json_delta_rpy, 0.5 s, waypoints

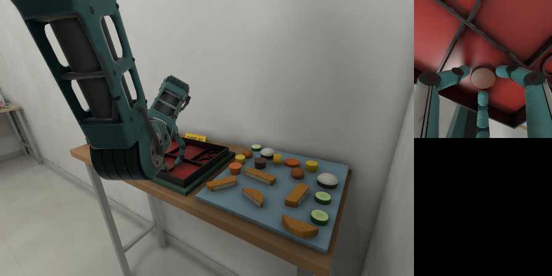R 350 229 23, 0 0 -100, 11 -99 0, 50, tips 0 -33 153, 28 16 152, -29 17 153. Base. Camera -25 -260 345, 71 60 -38, 61 -78 -9

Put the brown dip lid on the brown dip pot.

{"arm": {"position": {"x": 0.3, "y": 0.1, "z": -1.7}, "rotation": {"roll": 0.1, "pitch": -0.1, "yaw": 0.0}, "grip": 0.27, "thumb": {"thumb_x": 0.0, "thumb_y": 6.1, "thumb_z": -1.1}, "index": {"index_x": -4.0, "index_y": -2.0, "index_z": 0.0}, "middle": {"middle_x": 4.1, "middle_y": -2.1, "middle_z": -0.2}}, "base": {"forward": 0.5, "left": 0.0, "turn_left": -0.1}}
